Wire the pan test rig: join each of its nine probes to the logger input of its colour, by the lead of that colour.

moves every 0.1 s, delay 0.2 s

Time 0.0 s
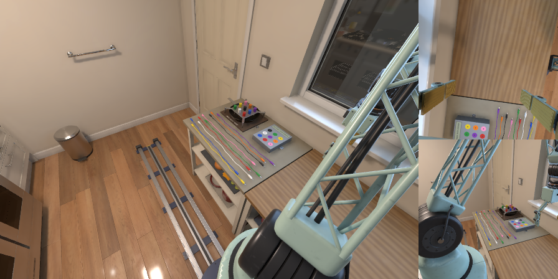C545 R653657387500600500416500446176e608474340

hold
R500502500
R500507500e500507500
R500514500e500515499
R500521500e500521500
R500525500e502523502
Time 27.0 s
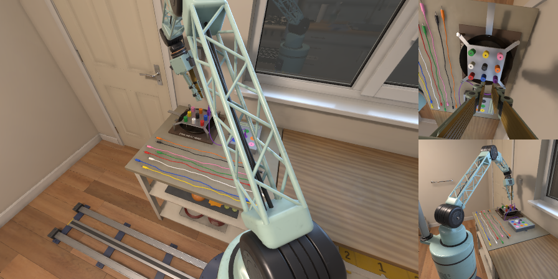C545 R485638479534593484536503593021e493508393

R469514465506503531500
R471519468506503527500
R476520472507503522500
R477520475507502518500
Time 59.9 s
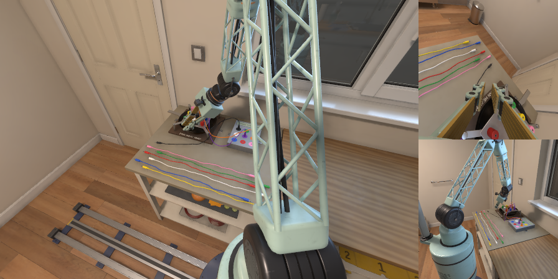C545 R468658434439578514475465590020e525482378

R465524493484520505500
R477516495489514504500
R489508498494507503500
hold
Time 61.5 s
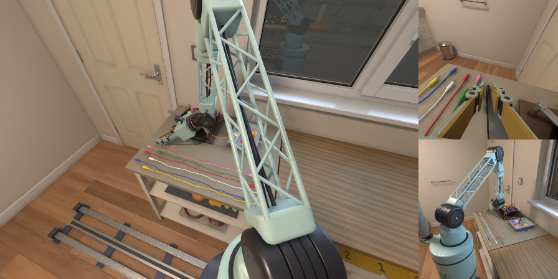C545 R433682433421559514518500598021e504515402

hold
hold
R500500500500500500479
hold
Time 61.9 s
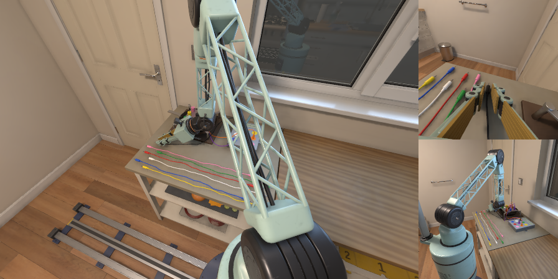C545 R431685433420558515518500598020e503519404

hold
hold
hold
hold
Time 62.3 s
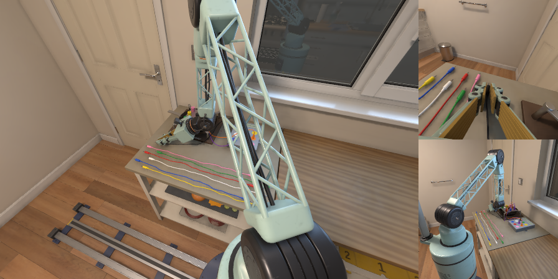C545 R431685433420558515518500598010e503519404

R500486501498500496500
R501472502496500492500
R505462505494500487500
R510460510494500486500
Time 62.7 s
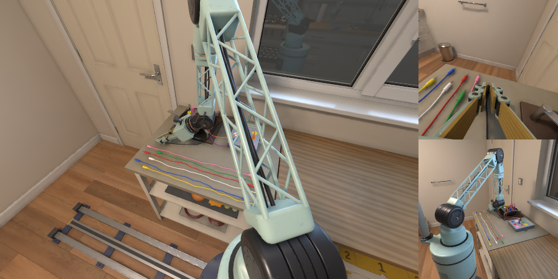C545 R431681433421560514518501598010e503517403

R515461514493499487500
R519465517493498489500
R521469519493498491500
R522471519494499492500
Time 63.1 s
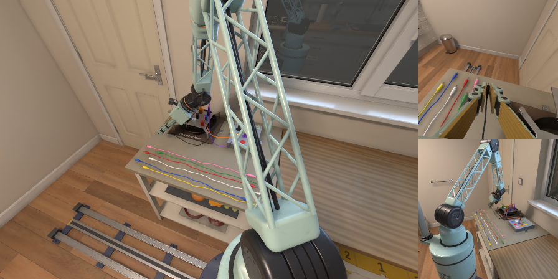C545 R436665438433574507519508598010e505496387

R523471520494499491500
R524471521493499490500
R525470521492499489500
R525471521493499487500
